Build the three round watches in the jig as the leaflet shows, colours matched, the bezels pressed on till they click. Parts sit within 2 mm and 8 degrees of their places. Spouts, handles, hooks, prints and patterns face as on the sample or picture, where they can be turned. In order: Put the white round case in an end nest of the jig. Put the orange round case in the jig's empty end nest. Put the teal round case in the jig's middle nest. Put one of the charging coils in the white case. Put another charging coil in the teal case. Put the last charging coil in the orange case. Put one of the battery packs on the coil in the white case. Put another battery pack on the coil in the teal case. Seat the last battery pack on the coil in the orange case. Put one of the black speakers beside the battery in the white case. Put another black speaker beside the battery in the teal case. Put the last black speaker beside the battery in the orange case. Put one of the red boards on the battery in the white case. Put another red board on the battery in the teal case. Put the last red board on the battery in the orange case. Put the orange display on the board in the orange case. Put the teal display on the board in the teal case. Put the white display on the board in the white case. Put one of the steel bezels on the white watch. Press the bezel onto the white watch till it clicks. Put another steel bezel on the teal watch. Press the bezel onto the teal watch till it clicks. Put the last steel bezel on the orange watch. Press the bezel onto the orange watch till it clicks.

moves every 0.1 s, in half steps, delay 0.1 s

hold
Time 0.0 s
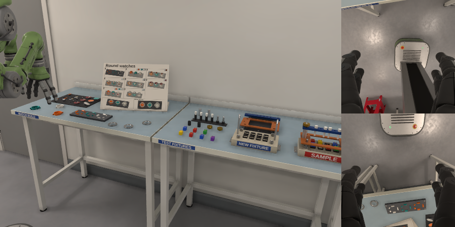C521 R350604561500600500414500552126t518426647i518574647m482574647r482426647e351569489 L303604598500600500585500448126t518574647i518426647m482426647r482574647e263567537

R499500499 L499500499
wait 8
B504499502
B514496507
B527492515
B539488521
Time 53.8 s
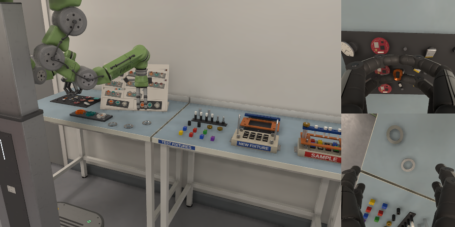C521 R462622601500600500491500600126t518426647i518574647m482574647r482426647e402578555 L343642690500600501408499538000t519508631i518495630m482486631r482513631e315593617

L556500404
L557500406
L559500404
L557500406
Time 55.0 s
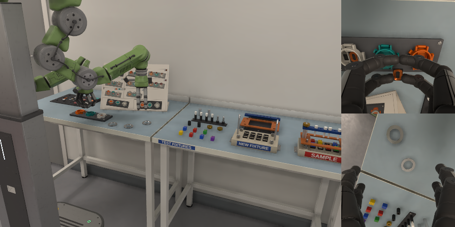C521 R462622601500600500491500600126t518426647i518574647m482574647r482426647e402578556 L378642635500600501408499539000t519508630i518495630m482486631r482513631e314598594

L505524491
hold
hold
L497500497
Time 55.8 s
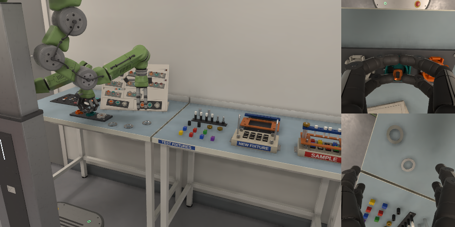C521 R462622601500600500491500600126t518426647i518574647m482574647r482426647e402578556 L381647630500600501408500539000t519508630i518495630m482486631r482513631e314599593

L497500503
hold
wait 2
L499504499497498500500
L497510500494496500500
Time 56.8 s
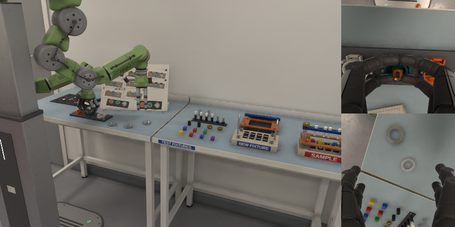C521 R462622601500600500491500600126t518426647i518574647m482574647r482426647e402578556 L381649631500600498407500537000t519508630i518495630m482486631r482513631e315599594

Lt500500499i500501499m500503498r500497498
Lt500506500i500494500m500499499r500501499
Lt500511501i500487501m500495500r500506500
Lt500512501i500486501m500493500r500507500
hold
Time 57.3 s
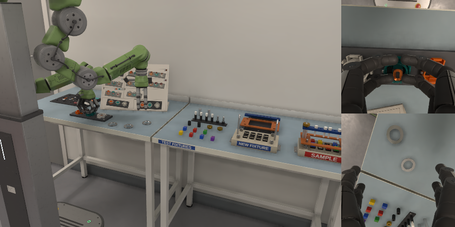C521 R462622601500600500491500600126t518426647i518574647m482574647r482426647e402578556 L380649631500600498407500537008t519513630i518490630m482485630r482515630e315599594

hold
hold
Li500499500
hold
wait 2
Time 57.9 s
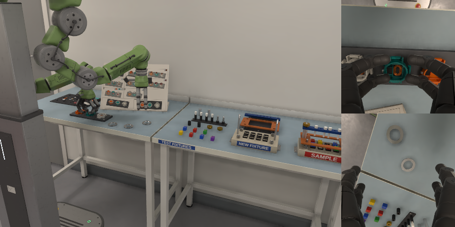C521 R462622601500600500491500600126t518426647i518574647m482574647r482426647e402578556 L380649631500600498407500537026t519521631i518480631m482479630r482520631e315599594

L494476503t500502500i500497500m500498500r500503500
L488454510500502500500
L477458528499514499500
L464480545500530500500
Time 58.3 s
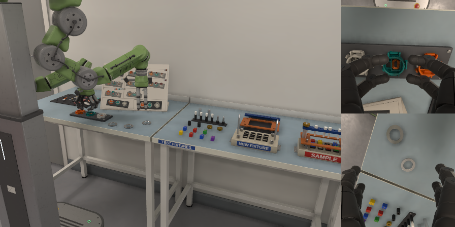C521 R462622601500600500491500600126t518426647i518574647m482574647r482426647e402578556 L379643633500600498408501538030t519523631i518477631m482477630r482523631e315598595

L450494566500542500500
L439498577500546500500
L434500583501548499500
L433500585503550500500
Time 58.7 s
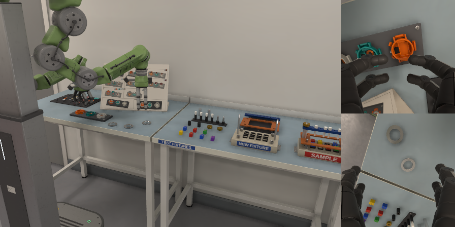C521 R462622601500600500491500600126t518426647i518574647m482574647r482426647e402578556 L367642649500600497426502567030t519523631i518477631m482477630r482523631e313597598

L434500586503550500500
L435498585503550500500
L435498585503550500500
L435498585503550500500
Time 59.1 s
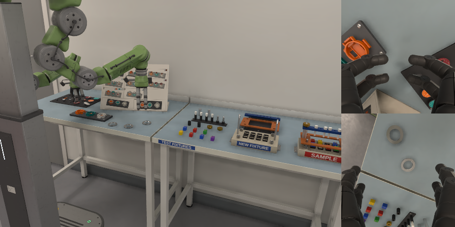C521 R462622601500600500491500600126t518426647i518574647m482574647r482426647e402578556 L355642665500600498450502587030t519523631i518477631m482477630r482523631e313595602

L434500586501550501500
L435500585501550501500
L435498585503550500500
L435498585503550500500
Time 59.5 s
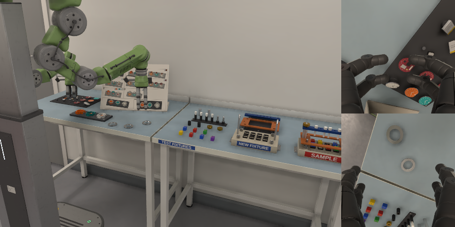C521 R462622601500600500491500600126t518426647i518574647m482574647r482426647e402578555 L339642685500600498489502599030t519523631i518477631m482477630r482523631e313592614

L434498586503548500500
L435498585503548500500
L435498585503550500500
L437498583503550500500
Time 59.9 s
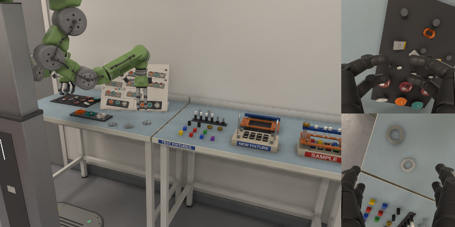C521 R462622601500600500491500600126t518426647i518574647m482574647r482426647e402578555 L325642703500600499524501597030t519523631i518477631m482477630r482523631e311586628

L439502580501548499500
L446510570501544499500
L466522545503528500500
L485532519
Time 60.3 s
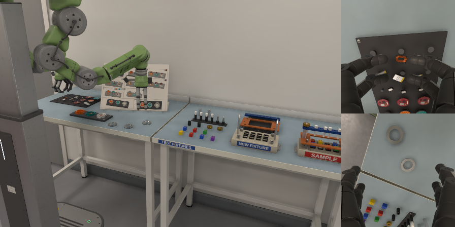C521 R461622601500600500491500600126t518426647i518574647m482574647r482426647e402578555 L314644717500600499551501586030t519523631i518477631m482477630r482523631e308579641

L497526503503502500500
hold
hold
hold
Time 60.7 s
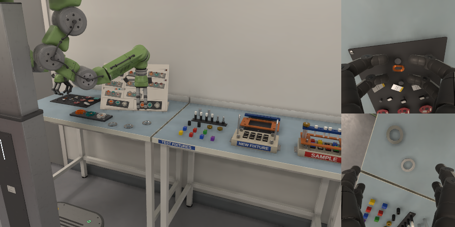C521 R462622601500600500491500600126t518426647i518574647m482574647r482426647e402578555 L314648718501600500552500585030t519523631i518477631m482477630r482523631e307579641

hold
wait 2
L501498496
hold
hold
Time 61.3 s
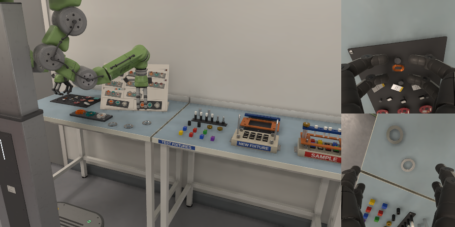C521 R461622601500600500491500600126t518426647i518574647m482574647r482426647e402578555 L314648717500600500552500585030t519523631i518477631m482477630r482523631e308580640

hold
L500510500500502500500
L500522500501502501500
L501524499501502501500
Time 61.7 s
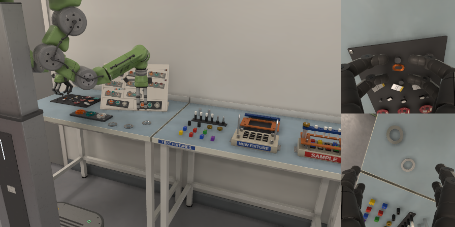C521 R461622601500600500491500600126t518426647i518574647m482574647r482426647e402578555 L314649717500600500553500585030t519523631i518477631m482477630r482523631e308580641

L501518499
L500516497
L499514499
L499508499
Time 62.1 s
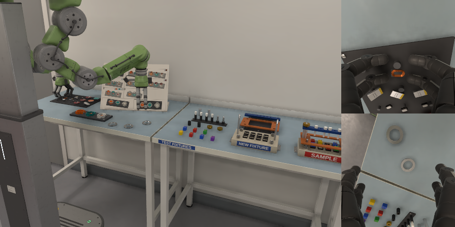C521 R462622601500600500491500600126t518426647i518574647m482574647r482426647e402578555 L314653718500600500553500585030t519523631i518477631m482477630r482523631e308580641

hold
hold
Lt500494500i500505500m500505500r500495500
hold
Lt500495500i500505500r500495500
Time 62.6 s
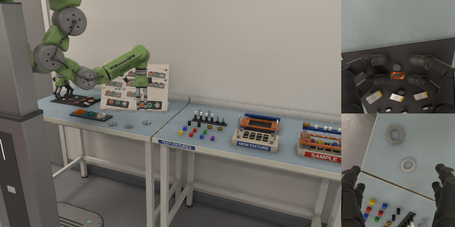C521 R462622601500600500491500600126t518426647i518574647m482574647r482426647e402578555 L314654718500600501553500585025t519520631i518479630m482479630r482521630e308580641

Lt500501500i500501500m500501500r500499500
Lt500500499i500503499m500503499r500497499
Lt500497498i500506497m500507497r500494497
Li500507497m500508497r500492497
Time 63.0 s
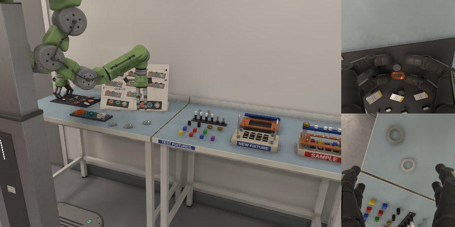C521 R462622601500600500491500600126t518426647i518574647m482574647r482426647e402578555 L314654718500600501553500585020t519518630i518482630m482481630r482519630e308580641

hold
hold
hold
L500474497
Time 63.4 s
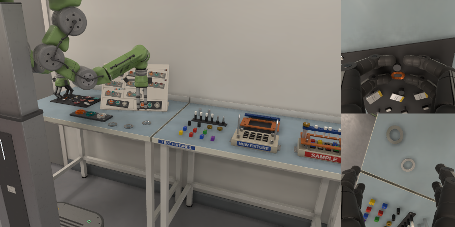C521 R462622601500600500491500600126t518426647i518574647m482574647r482426647e402578555 L314654718500600500553500585010t519515628i518488627m482482630r482519630e308580641

L502448491
L517434472500498500500r500492496
L529442448
L524464457t500503502i500494503m500501500r500499500
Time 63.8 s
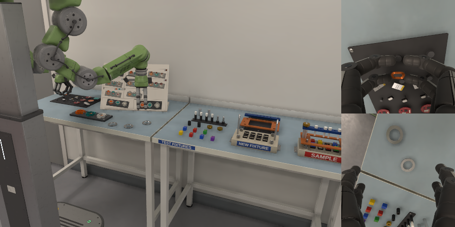C521 R461622601500600500491500600126t518426647i518574647m482574647r482426647e402578555 L316646715500600501553500585010t519515628i518489627m482482630r482519631e308581638

Lt500502502i500495503m500502500r500498500
L503498497m500503500r500497500
hold
L500500500500498500500
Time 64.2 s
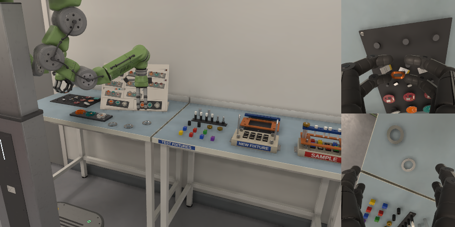C521 R462622601500600500491500600126t518426647i518574647m482574647r482426647e402578555 L319642710500600500552500585016t519517630i518484630m482482631r482518631e309583633

Lm500504499r500496499
L500498497500500500500
Lm500504498
Lm500505498r500495498
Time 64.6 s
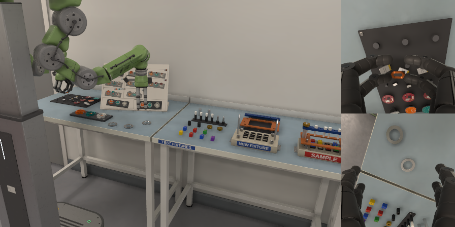C521 R461622601500600500491500600126t518426647i518574647m482574647r482426647e402578555 L319642710500600500552500586016t519517630i518484630m482482632r482518632e309583633

hold
L509498481m500505497r500495497
L524498457500498500500r500494497
L538498432500496500500m500506497
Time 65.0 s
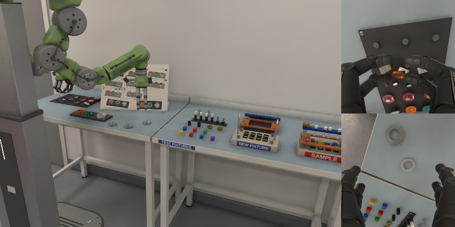C521 R462622601500600500491500600126t518426647i518574647m482574647r482426647e402578555 L320642709500600500552500585016t519517630i518484630m482482632r482518632e309583633

L549498415500494500500m500506497r500494497
L556498404500494500500
L557500403499494499500m500507496r500493496
L559500404499494499500
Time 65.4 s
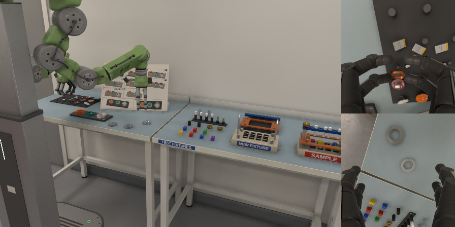C521 R462622601500600500491500600126t518426647i518574647m482574647r482426647e402578555 L331641690500600501548499588016t519517630i518484630m482482632r482518632e311590614

L557500406497494500500
L556500404497494500500m500508496r500492496
L556500404499494499500
L557500403499494499500
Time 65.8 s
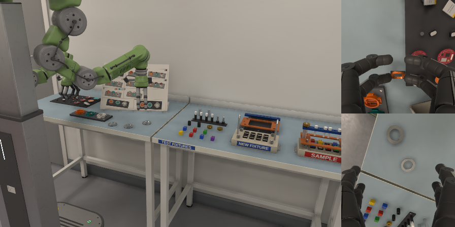C521 R462622601500600500491500600126t518426647i518574647m482574647r482426647e402578556 L342641673499600500545500589016t519517630i518484630m482482631r482518631e311593604

L556500404499494499500m500509495r500491495
L556500404499494499500
L556502407499494499500
L543514430m500510495r500490495
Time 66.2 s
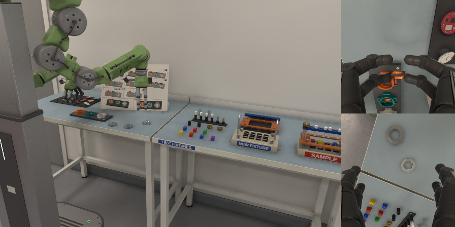C521 R462622601500600500491500600126t518426647i518574647m482574647r482426647e402578556 L354641654500600501541499591016t519517630i518484630m482482631r482518631e308595594

L523532461497498500500
L509530484
hold
L499502499m500511494r500489494
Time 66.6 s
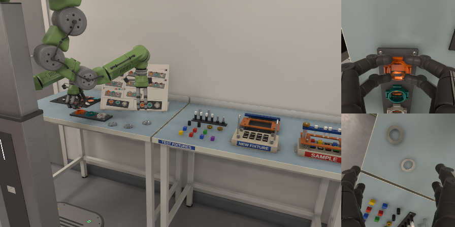C521 R462622601500600500491500600126t518426647i518574647m482574647r482426647e402578556 L361646644499600500539500592016t519517630i518484630m482482631r482518631e307596591

hold
hold
Lm500512494r500488494
hold
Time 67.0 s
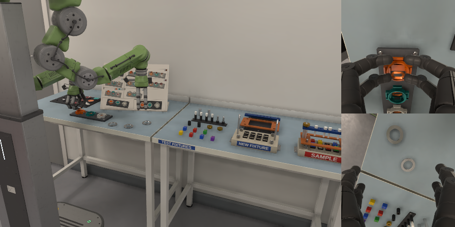C521 R462622601500600500491500600126t518426647i518574647m482574647r482426647e402578556 L361646644500600500539500592016t519517630i518484630m482482631r482518631e307596591

L497500500r500488493
hold
Lm500513493r500487493
hold
Lm500514493
L499500499501498499500r500486493
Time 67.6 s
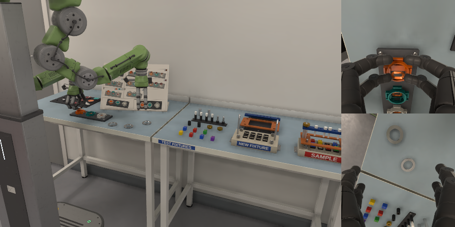C521 R462622601500600500491500600126t518426647i518574647m482574647r482426647e402578556 L360647644500600500539500592016t519517630i518484630m482482631r482518631e306596591

L500502497504496501500
L498506496506494503500r500486492
L500508497m500515492
L499510499501498501500r500485492
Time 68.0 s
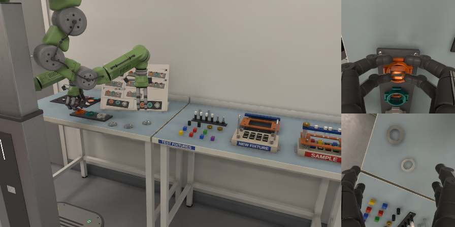C521 R462622601500600500491500600126t518426647i518574647m482574647r482426647e402578556 L360648644499600502536498593016t519517630i518484630m482482631r482518631e306597590

L499506499
Lm500516492
hold
Lm500516491r500484491
Lt500504500i500495500m500512492r500489492
Lt500508501i500491501m500507493r500493493
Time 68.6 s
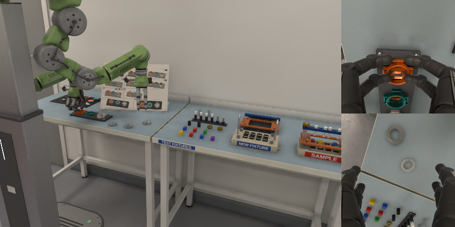C521 R462622601500600500491500600126t518426647i518574647m482574647r482426647e402578556 L360649644498600502536498593017t519517630i518484630m482482631r482518631e306597590

Lt500507500m500506493r500494493
Li500495500m500505494r500495494
Lm500504496r500496496
Lm500503497r500497497
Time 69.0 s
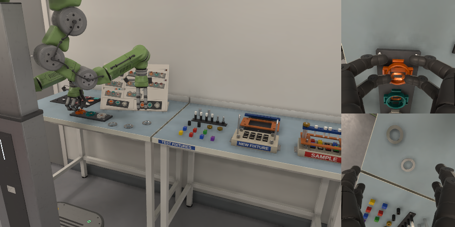C521 R462622601500600500491500600126t518426647i518574647m482574647r482426647e402578556 L360649644498600502536498593032t519524630i518476631m482481628r482519627e306597590

Lm500502498r500498499
Lm500501499r500499500
Lm500500501r500500501
Lm500499501r500501501
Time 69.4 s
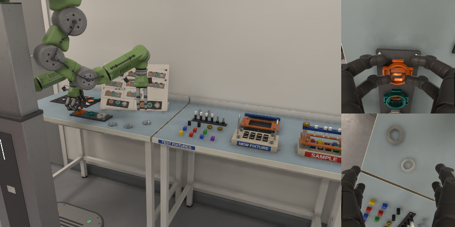C521 R462622601500600500491500600126t518426647i518574647m482574647r482426647e402578556 L360649644498600502536498593033t519524630i518475631m482481627r482519627e306597590

Lm500498502r500503502
Lm500495503r500505503
hold
hold
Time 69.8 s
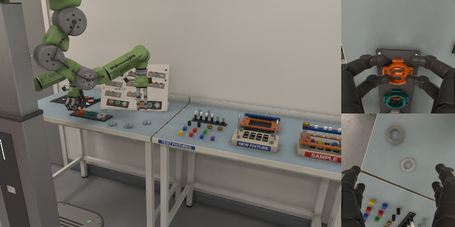C521 R462622601500600500491500600126t518426647i518574647m482574647r482426647e402578556 L360649644498600502536498593033t519524630i518475631m482479629r482522629e306597590

hold
hold
Lr500501500
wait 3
L494476503t500496500i500504500m500503500r500496500
L490454510500496500500t500495500i500505500m500505500r500495500
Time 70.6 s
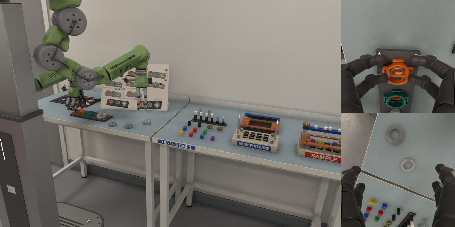C521 R462622601500600500491500600126t518426647i518574647m482574647r482426647e402578556 L360648644498600502536499593033t519524630i518475631m482476630r482525630e306596590

L482460522499480504500i500505500
L472480534496464510500t500499499i500503499m500502499r500498499
L464492548496450513500t500501500i500501500m500501500r500499500
L457496558495444514500i500502500m500502500r500498500
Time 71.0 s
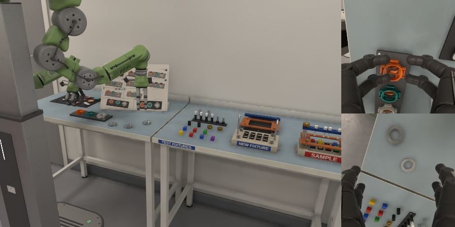C521 R462622601500600500491500600126t518426647i518574647m482574647r482426647e402578556 L356642649494600500519501598023t519520630i518480630m482480630r482520630e310594594

L454498561495444514500t500499500i500505499m500505499r500495499
L454500561495444514500t500499500i500501500m500501500r500499500
L453500563496444516500i500499501m500498501r500501501
L453498563496444516500m500497501
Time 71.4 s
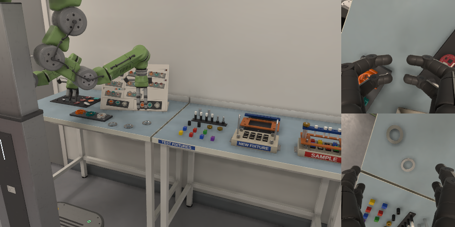C521 R462622601500600500491500600126t518426647i518574647m482574647r482426647e402578556 L348642660487599492483505598021t519520630i518483630m482483629r482517630e313592602

L451498561498444514500
L451498561498444514500i500499500r500501500
L451500561496444516500
L453498563495444514500
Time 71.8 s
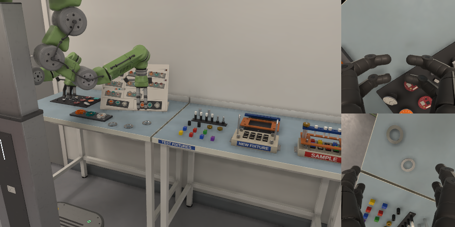C521 R462622601500600500491500600126t518426647i518574647m482574647r482426647e402578555 L336642675481596481440504580023t519520630i518481631m482481630r482519631e317588619

L453498563496444513500
L453498563498444514500
L454498558498446514500
L457500553496448513500
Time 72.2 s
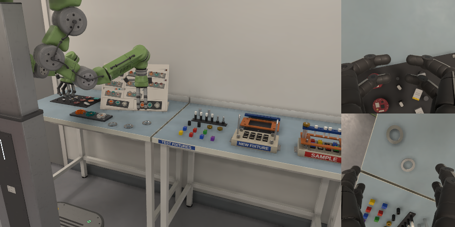C521 R462622601500600500491500600126t518426647i518574647m482574647r482426647e402578555 L327642686481594471415500553023t519520630i518481631m482481630r482520631e317584631

L469512537499464510500
L482524522500482506500
L493518507501494501500
L497504500
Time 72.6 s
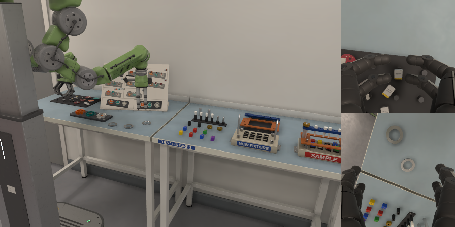C521 R461622601500600500491500600126t518426647i518574647m482574647r482426647e402578555 L321645695483591463404494528023t519520630i518481631m482481630r482520631e315579643

hold
hold
Le502476507
hold
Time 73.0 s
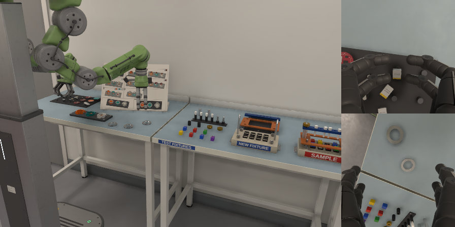C521 R462622601500600500491500600126t518426647i518574647m482574647r482426647e402578555 L320645695484592464404494528023t519520630i518481631m482481630r482520631e315580642

L500506500
L500516500500502500500
L500522497
L500520497
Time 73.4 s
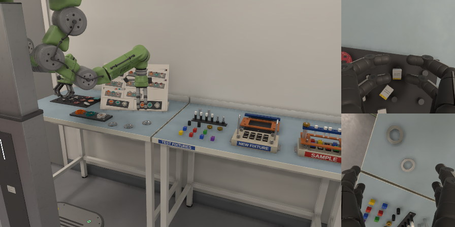C521 R462622601500600500491500600126t518426647i518574647m482574647r482426647e402578555 L320647695484592464404494528023t519520630i518481631m482481630r482520631e315580643

L500514497
hold
hold
hold
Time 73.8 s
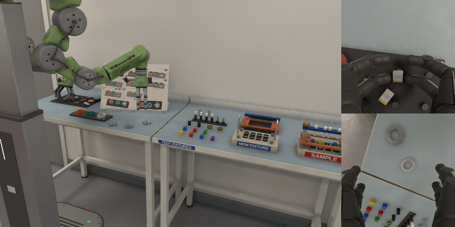C521 R462622601500600500491500600126t518426647i518574647m482574647r482426647e402578555 L321650695483592464404494529023t519520630i518481631m482481630r482520631e315580643

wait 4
Lt500495500i500505500m500505500r500495500
hold
Lt500495500i500505500m500505500r500495500
Li500505500m500505500r500495500
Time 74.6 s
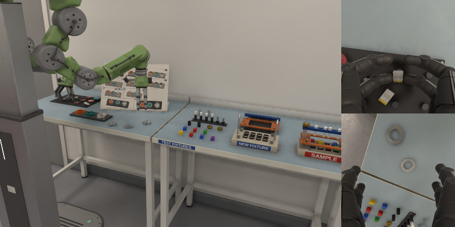C521 R462622601500600500491500600126t518426647i518574647m482574647r482426647e402578555 L321650695483592464404494529015t519515630i518485631m482484631r482516631e315580643

Lt500498500i500505500m500501500r500499500
Lt500497501i500505500m500499500
Lt500497500i500505499m500500499r500500499
Lt500496500i500505499
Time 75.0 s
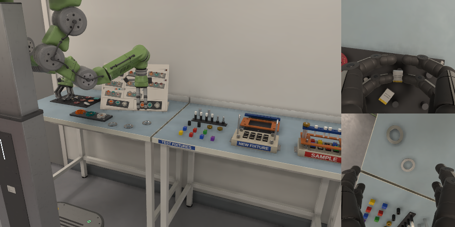C521 R462622601500600500491500600126t518426647i518574647m482574647r482426647e402578555 L321650695483592464404494529005t519512631i518491631m482484631r482515631e315580643

Lt500496500i500505500
Lt500496500
Lt500496500
Lt500496500
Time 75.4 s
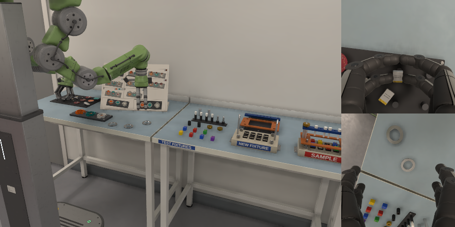C521 R462622601500600500491500600126t518426647i518574647m482574647r482426647e402578555 L321650695483592464404494529000t519507631i518494631m482485630r482515631e315580643

Lt500500499i500503498m500502499r500498499
Lt500500498i500504497m500503498r500496498
Lt500499498i500505498m500504499
Li500505498r500496499
Li500504498m500504499
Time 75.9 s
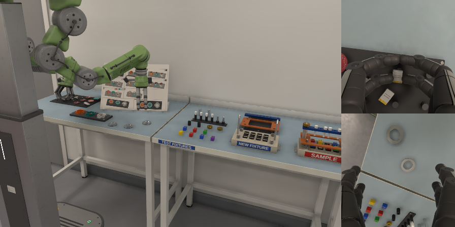C521 R462622601500600500491500600126t518426647i518574647m482574647r482426647e402578555 L321650695483592464404494529000t519508630i518495630m482485630r482514630e315580643

hold
Lr500497499
L500498497
L503478494
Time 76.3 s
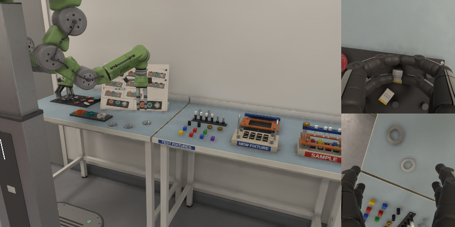C521 R462622601500600500491500600126t518426647i518574647m482574647r482426647e402578555 L321650695483592464404494529000t519508631i518496631m482485631r482514630e315580643

L507454490
L527450471503500497500i500503498
L550466446507502493500
L569484428507502490500t500499499
